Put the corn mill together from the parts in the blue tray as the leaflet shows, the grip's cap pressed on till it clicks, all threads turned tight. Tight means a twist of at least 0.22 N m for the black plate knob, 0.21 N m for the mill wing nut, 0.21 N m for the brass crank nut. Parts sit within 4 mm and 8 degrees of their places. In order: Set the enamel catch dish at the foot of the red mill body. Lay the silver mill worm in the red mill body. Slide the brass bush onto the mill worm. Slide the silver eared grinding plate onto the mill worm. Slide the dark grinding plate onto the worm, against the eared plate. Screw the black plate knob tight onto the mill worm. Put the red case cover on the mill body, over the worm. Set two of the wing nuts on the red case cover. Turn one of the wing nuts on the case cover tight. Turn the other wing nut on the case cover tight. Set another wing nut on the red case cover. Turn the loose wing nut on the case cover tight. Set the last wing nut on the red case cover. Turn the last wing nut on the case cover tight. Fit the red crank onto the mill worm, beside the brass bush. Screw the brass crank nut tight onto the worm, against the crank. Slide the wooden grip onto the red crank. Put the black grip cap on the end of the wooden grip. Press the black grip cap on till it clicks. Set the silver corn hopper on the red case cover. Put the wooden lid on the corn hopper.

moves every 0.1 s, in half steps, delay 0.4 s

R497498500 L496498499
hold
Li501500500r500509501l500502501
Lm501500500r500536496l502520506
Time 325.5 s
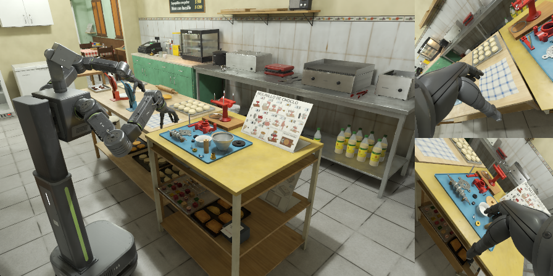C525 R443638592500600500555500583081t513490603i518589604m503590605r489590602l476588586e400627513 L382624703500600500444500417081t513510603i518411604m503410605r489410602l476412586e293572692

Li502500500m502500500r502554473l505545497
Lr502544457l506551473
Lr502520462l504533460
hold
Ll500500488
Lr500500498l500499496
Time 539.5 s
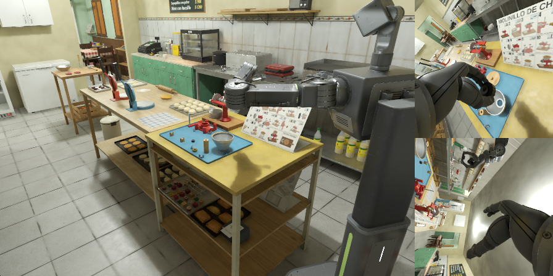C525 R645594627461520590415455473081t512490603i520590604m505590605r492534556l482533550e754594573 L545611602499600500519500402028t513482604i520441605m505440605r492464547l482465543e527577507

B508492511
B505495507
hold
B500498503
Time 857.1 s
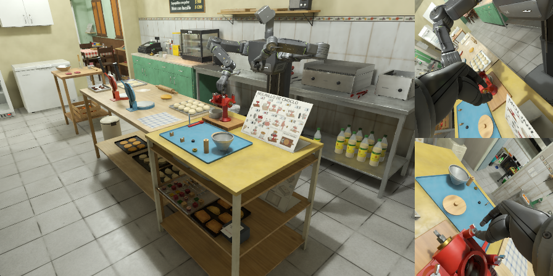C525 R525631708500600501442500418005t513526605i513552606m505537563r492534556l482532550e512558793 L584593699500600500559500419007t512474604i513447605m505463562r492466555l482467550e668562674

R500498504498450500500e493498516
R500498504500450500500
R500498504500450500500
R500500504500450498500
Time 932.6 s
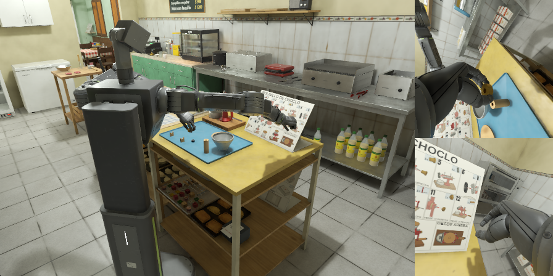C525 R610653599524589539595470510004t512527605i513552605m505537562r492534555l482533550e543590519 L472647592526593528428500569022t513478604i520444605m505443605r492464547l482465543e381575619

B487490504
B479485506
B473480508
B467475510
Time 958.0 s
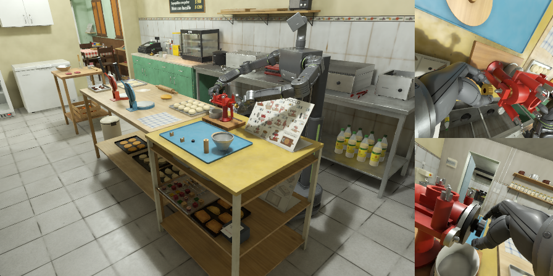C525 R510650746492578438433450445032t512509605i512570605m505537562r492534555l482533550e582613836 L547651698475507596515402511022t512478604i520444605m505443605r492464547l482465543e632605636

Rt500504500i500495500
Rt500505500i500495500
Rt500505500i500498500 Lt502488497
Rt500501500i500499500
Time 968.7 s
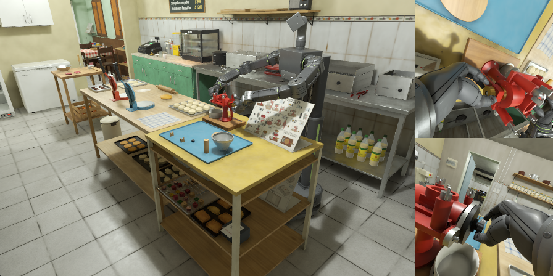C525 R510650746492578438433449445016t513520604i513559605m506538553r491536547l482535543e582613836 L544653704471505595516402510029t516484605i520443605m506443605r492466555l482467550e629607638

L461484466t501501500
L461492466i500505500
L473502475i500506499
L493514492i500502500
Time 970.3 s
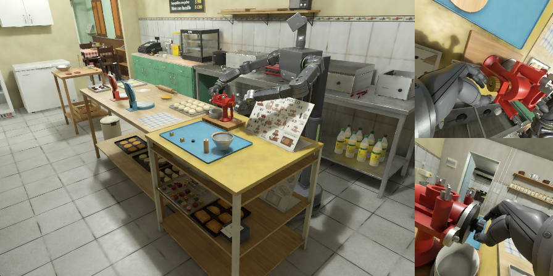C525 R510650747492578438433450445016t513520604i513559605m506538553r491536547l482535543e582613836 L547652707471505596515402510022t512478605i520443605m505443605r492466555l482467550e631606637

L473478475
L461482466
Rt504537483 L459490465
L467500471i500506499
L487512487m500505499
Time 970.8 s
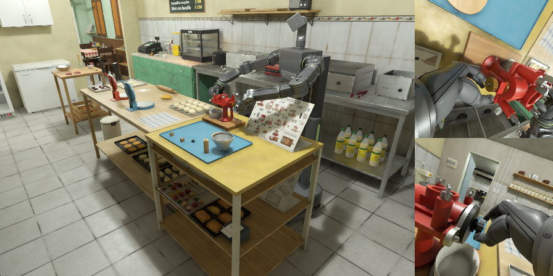C525 R510650747492578438433450445016t513520604i513559605m506538553r491536547l482535543e582613836 L546651706471505596515402510024t513478605i520442605m505443605r492466555l482467550e630605637

L508518504i500501500
L528518522i500499500m500501500
L542514532
L545506534
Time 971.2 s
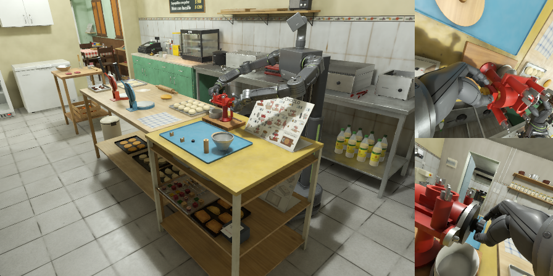C525 R510650746492578438433449445016t513520604i513559605m506538553r491536547l482535543e582613836 L540650701471505596515402510023t513478605i520444605m505442605r492466555l482467550e627607640

L540498533t495497499
L520488516t495493499
L499478496e494486500
L478478478t500499500e487490506
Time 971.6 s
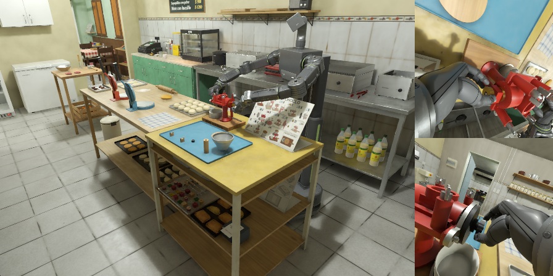C525 R510650746492578438433449445016t513520604i513559605m506538553r491536547l482535543e582613836 L543652704471505595516402510028t517483605i520443605m505443605r492466555l482467550e629607639

L464482468i500501500e481494513
L461490465i500504500
L467500471i500506499
L487510485
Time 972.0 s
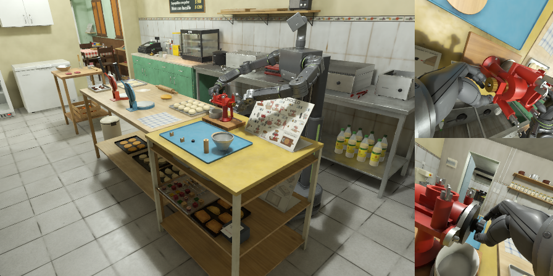C525 R510650747492578438433449445016t513520604i513559605m506538553r491536547l482535543e582613836 L545650705471505596515402510024t512477604i520439606m505443605r492466555l482467550e630605638

L508520506i500501500m500504499
L530520522i500499500m500501500
L542514532
L545506534
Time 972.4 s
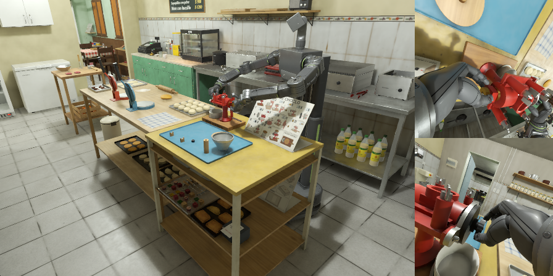C525 R510650746492578438433449445016t513520604i513559605m506538553r491536547l482535543e582613836 L539650701471505596515402510022t512478604i520444605m505442605r492466555l482467550e627606640

L540496533t494496500
L520486516t494493499
L499478498t498496499
L478478478t500499500
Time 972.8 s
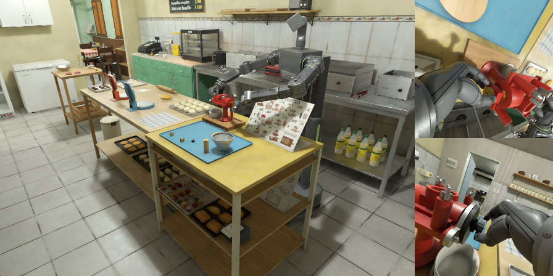C525 R510650746492578438433449445016t513520604i513559605m506538553r491536547l482535543e582613836 L544653704471505595515402510029t517484605i520443605m505443605r492466555l482467550e630607638

L464482468t501500500i500501500
L459490465t501501500i500504500
L465500471i500506499
L485512486m500505498
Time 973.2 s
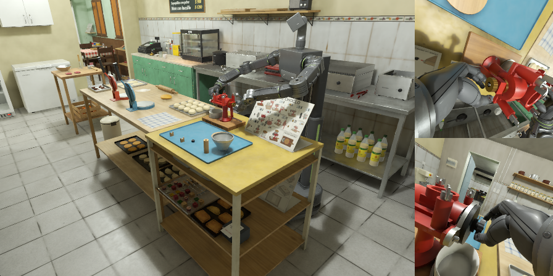C525 R510650747492578438433449445016t513520604i513559605m506538553r491536547l482535543e581613836 L546651706471505596515402510023t511478604i520441605m505443605r492466555l482467550e630606637

L508518504i500501500
L530518522i500499500
L544514532m500499500e515498489
L545506534i500499500e515492487
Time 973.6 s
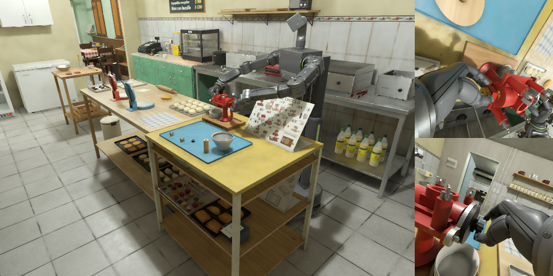C525 R510650747492578438433449445016t513520604i513559605m506538553r491536547l482535543e582613836 L540650701471505596515402510023t512478604i520444605m505442606r492466555l482467550e628606639

L540498531e511486488
L520486515t495493499
L499478496t498496499
L479478480t500499500
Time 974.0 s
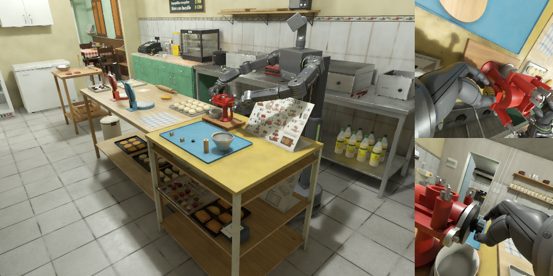C525 R510650746492578438433449445016t513520604i513559605m506538553r491536547l482535543e582613836 L544652704471505595516402510028t516484605i520443605m505443605r492466555l482467550e630607638

L464482468
L459490465i500504499
L467500471i500506499m500502500
L487512487
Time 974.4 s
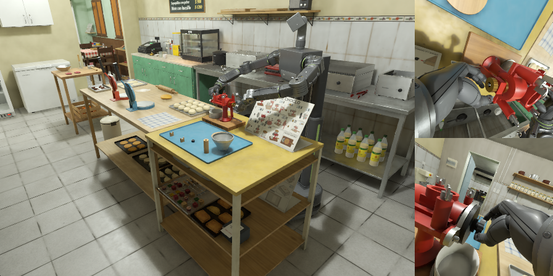C525 R510650747492578438433449445016t513520604i513559605m506538553r491536547l482535543e582613836 L546651706471505596515402510023t511478604i520441606m505443605r492466555l482467550e630605637

L508520506i500501500
L528520522i500499500
L542514530
L545506534
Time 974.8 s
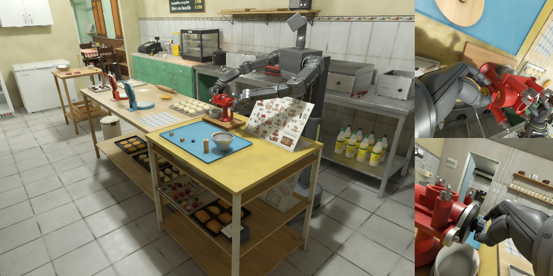C525 R510650746492578438433449445016t513520604i513559605m506538553r491536547l482535543e582613836 L540650701471505596515402510023t512478604i520443605m505442605r492466555l482467550e628606639

L540496533
L520486516t495492499
L499478498t498495499
L478478478t500499500
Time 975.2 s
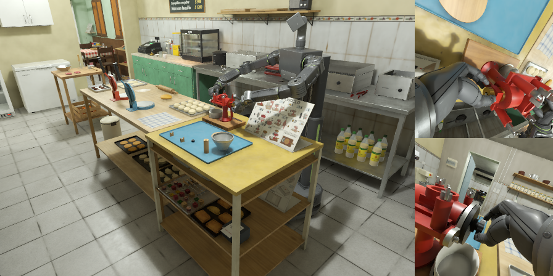C525 R510650746492578438433449445016t513520604i513559605m506538553r491536547l482535543e582613836 L544653704471505595516402510029t516484605i520443605m505443605r492466555l482467550e630607638

L464482468
L459490465i500504500
L467500471i500506500
L487510485
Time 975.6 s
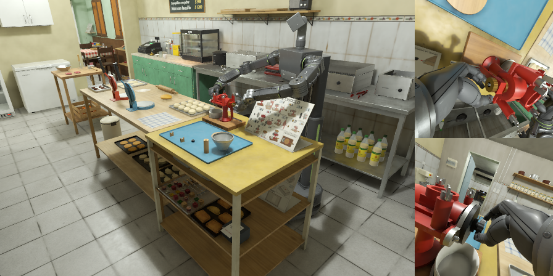C525 R510650747492578438433449445016t513520604i513559605m506538553r491536547l482535543e582613836 L546651706471505596515402510023t512477604i520441605m505443605r492466555l482467550e630606637

L508520504i500501500
L530520522e507502496
L542516532i500499500
L545506534
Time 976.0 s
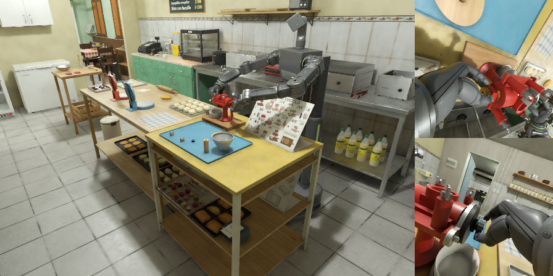C525 R510650747492578438433449445016t513520604i513559605m506538553r491536547l482535543e582613836 L540650701471505596515402510023t512478605i520443606m505442606r492466555l482467550e628606640

L540498533
L520486516t494492499
L499476498t498495499
L478476478t500499500
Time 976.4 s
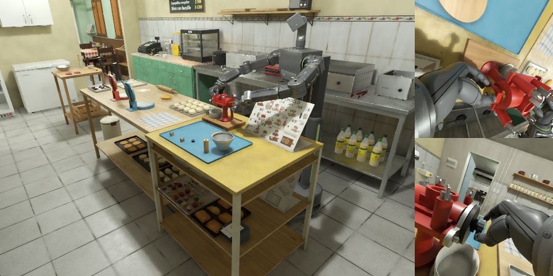C525 R510650746492578438433449445016t513520604i513559605m506538553r491536547l482535543e582613836 L543652703471505595516402510028t517484605i520443606m505443605r492466555l482467550e629607639

L464482468
L460492467i500505499
L467500471i500507499
L485510486i500504499
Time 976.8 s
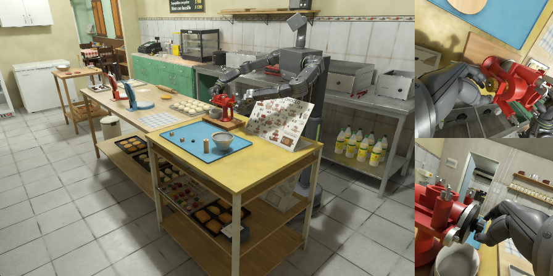C525 R510650747492578438433450445016t513520604i513559605m506538553r491536547l482535543e582613836 L546651706471505596515402510023t512477604i520440606m505443605r492466555l482467550e630605637

L508518504i500501500m501504499
L530520522i500499500m500501500
L544516530
L545506534e515494487
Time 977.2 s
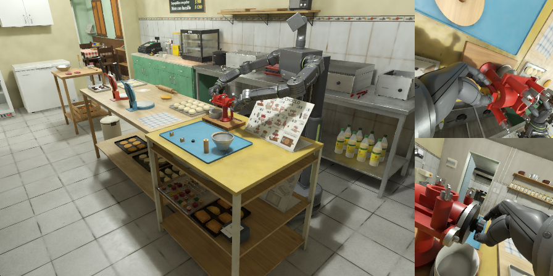C525 R510650747492578438433449445016t513520604i513559605m506538553r491536547l482535543e582613836 L540650701471505596515402510023t512478605i520444605m505442606r492466555l482467550e628606640

L540498531t494496499e509488489
L523488518t491493499
L499478498t497495499
L479478480t500499500
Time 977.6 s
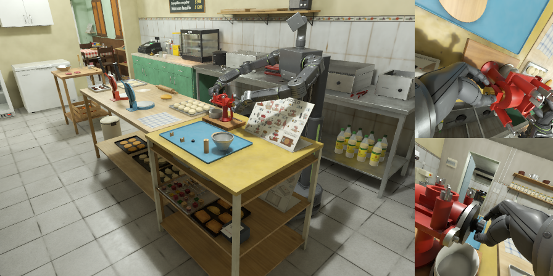C525 R510650746492578438433449445016t513520604i513559605m506538553r491536547l482535543e582613836 L543652704471505595516402510027t519483605i520443605m505443605r492466555l482467550e629607639

L464482468
L459490465
L465498470t501501500i500506499
L479502480m501505498
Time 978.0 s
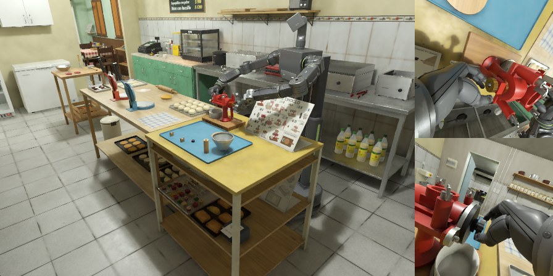C525 R510650747492578438433449445016t513520604i513559605m506538553r491536547l482535543e582613836 L545651706471505596515402510023t511478604i520440606m505443605r492466555l482467550e630605638

Li500501500
Li500499500
hold
Lm500499500
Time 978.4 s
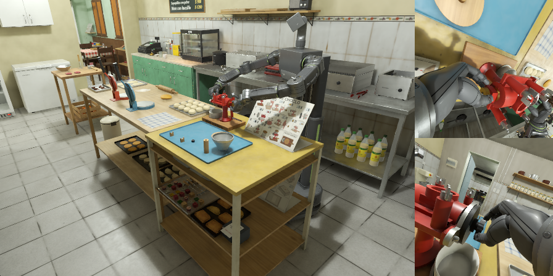C525 R510650746492578438433449445016t513520604i513559605m506538553r491536547l482535543e582613836 L539650701471505596515402510023t512478605i520443605m505442606r492466555l482467550e627606640

hold
L507502502
L513510508
L525516519
L539516529
L545510534
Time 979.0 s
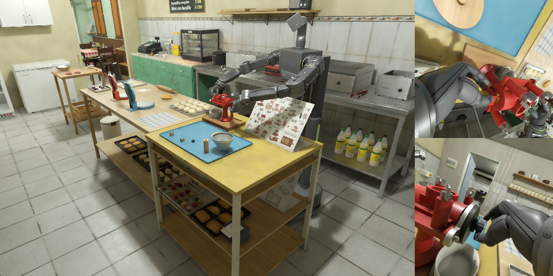C525 R510650747492578438433449445016t513520604i513559605m506538553r491536547l482535543e582613836 L539650700471505596515402510023t512479605i520443605m506443605r492466555l482467550e627606640

L545502534t497497499
L531492523t494493499
L508480506t497493499
L487476487t499498500
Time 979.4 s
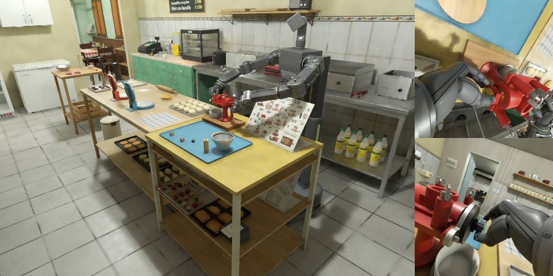C525 R510650746492578438433449445016t513520604i513559605m506538553r491536547l482535543e582613836 L543652704470505595516402510029t518484605i520443605m506443605r492466555l482467550e629607639

L470480472t501500500e484490509
L461486466t501501500
L461494466i500506499
L476506478i500505499m500504499
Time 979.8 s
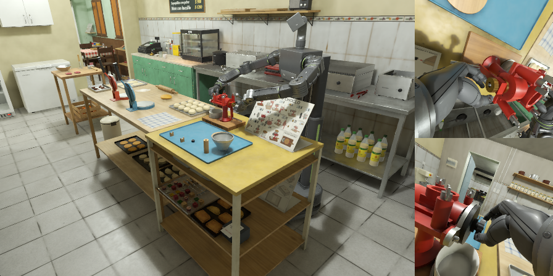C525 R510650747492578438433449445016t513520604i513559605m506538553r491536547l482535543e582613836 L546651706471505596515402510023t512477604i520442605m506443605r492466555l482467550e630606637

L496516495t501495499i499502499l500500499
L519520513t500501500i500499500m500501500l500501500
L537518528t500501500
L545510534
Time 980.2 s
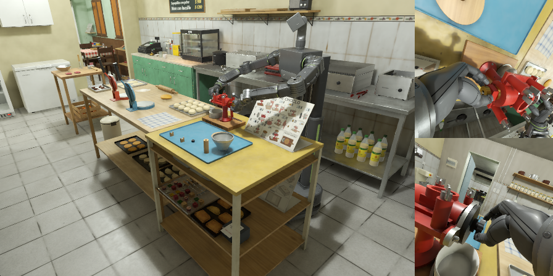C525 R510650747492578438433449445016t513520604i513559605m506538553r491536547l482535543e582613836 L540650701471505596515402510024t512478604i520443605m506440605r492466555l482467550e628605639

L546502537t495500500
R504498501 L533492525t492495500
L511482507t494493499
L487476487t498497500
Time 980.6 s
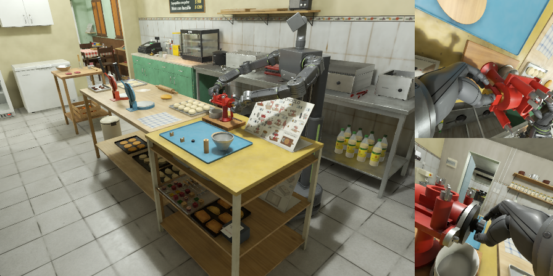C525 R509650746492578438433449445016t513520604i513559605m506538553r491536547l482535543e582613836 L542652703471505595515402510025t519481604i520443605m505443605r492466555l482468550e628607639

L468478473t501499500
L461486466t502501500i500502500
L461496466i500506499
L476506478i500505500m500504499
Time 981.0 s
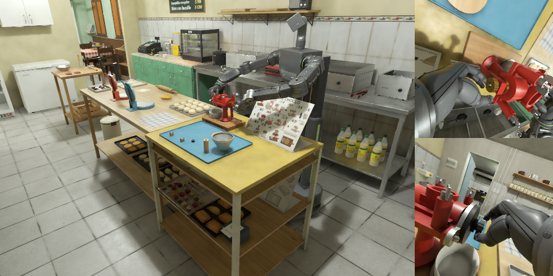C525 R510650747492578438433449445016t513520604i513559605m506538553r491536547l482535543e582613836 L546651706471505596515402510023t511478604i520442605m505443605r492466555l482468550e630606637

L498516494i500502500m500505499
L519520513
Rt503537483i506462480 L537518528i500499500
L545510534m500499500e516492486
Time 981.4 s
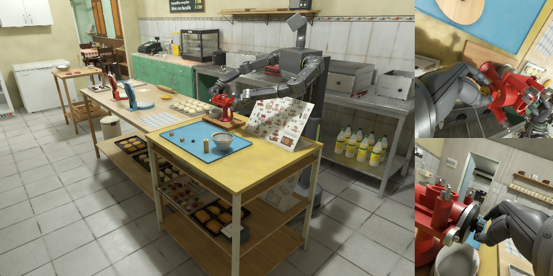C525 R510650747492578438433449445016t513520604i513559605m506538553r491536547l482535543e582613836 L540650701471505596515402510024t512478604i520443605m505440606r492466555l482468550e628606639

L545500534t497497500m500499500
L531492523t494493499
L508480506t496493499
L487478487t499498500
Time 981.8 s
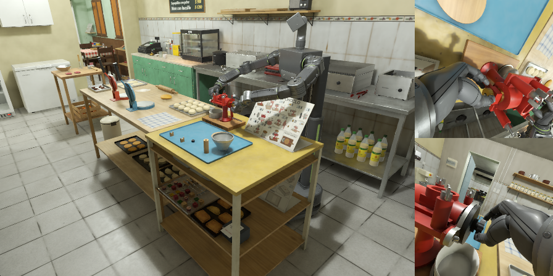C525 R510650746492578438433449445016t513520604i513559605m506538553r491536547l482535543e582613836 L542652703471505595516402510027t516483605i520443605m505444605r492466555l482468550e628607639

L470480472t501500500
L461486466
L461494466t501501500i500506499
L476506478i500505499m500504499
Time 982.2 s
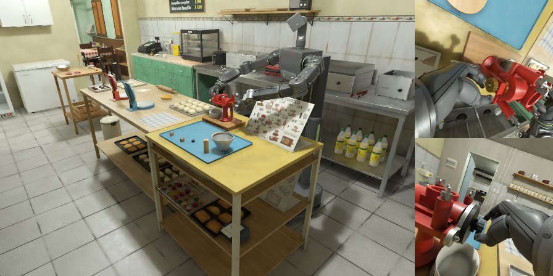C525 R510650746492578438433449445016t513520604i513559605m506538553r491536547l482535543e582613836 L546651706471505596515402510023t511477604i520442606m505443605r492466555l482468550e630605637

L499516496i500502500m500505499
L520520515i500499500
L537518528i500499500m500501500
L545510534m500499500
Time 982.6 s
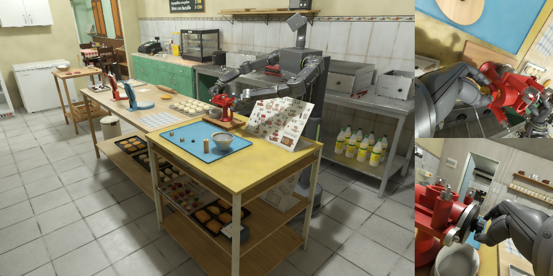C525 R510650746492578438433449445016t513520604i513559605m506538553r491536547l482535543e582613836 L540649701471505596515402510024t512478604i520443605m505440606r492466555l482468550e628605639

L545502534m500499500
L531492523t494493499
L508480506t497493499
L487478487t499498500
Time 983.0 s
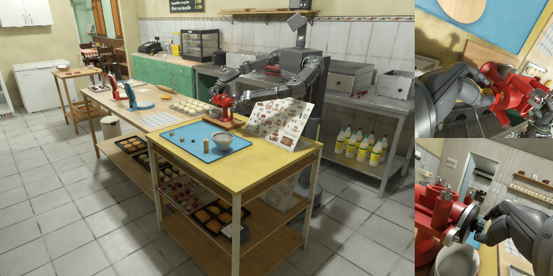C525 R510650746492578438433450445016t513520604i513559605m506538553r491536547l482535543e582613836 L542652703471505595516402510027t516483605i520443605m505444605r492466555l482468550e628607639

L470480472t501500500
L461486466e478496516
L461494466t501501500i500506499
L476506478m500504499
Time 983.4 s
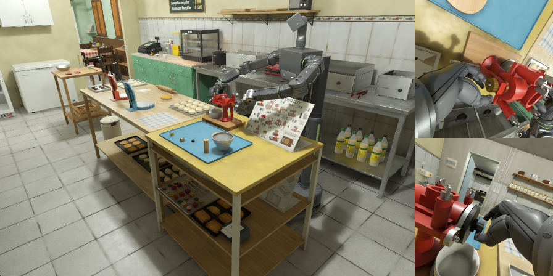C525 R510650746492578438433449445016t513520604i513559605m506538553r491536547l482535543e582613836 L546651707471505596515402510022t512477604i520442605m505443605r492466555l482468550e630606637

L496516495m500505499
L519520513i500499500
L539518527m501500500
L545510534m500499500
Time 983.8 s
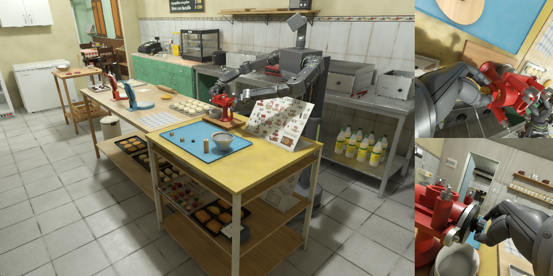C525 R510650746492578438433449445016t513520604i513559605m506538553r491536547l482535543e582613836 L540650701471505596515402510024t513478604i520443605m505441606r492466555l482468550e628605639

L545502535t496497500
L531492523
L508480506t496493499
L487476487t499498499
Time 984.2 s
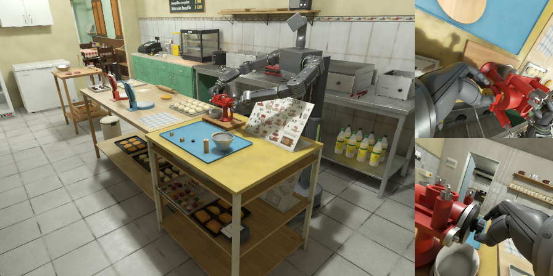C525 R510650746492578438433450445016t513520604i513559605m506538553r491536547l482535543e582613836 L542652703471505595515402510027t517483605i520443605m506444605r492466555l482468550e628607639

L470480472t501500500
Rt505537483i506462480 L461486466i500503500
L461496466
L476506478i500505499m500504499
